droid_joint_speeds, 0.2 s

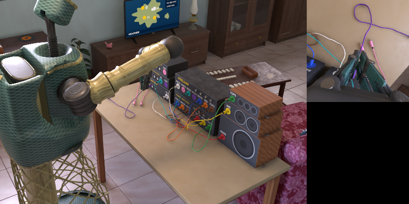R joints 109 7 60 96 109 62 -110, 675 161 140, -2 0 -100, -16 99 0, 6. Torso joints 648. Base. Camera -527 -1670 1350, 49 70 -52, 83 -56 1

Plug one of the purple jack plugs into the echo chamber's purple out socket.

[-0.07, 0.08, -0.08, -0.33, 0.08, 0.05, 0.21, 0.98, 0.000, 0.000, 0.000, 0.00]
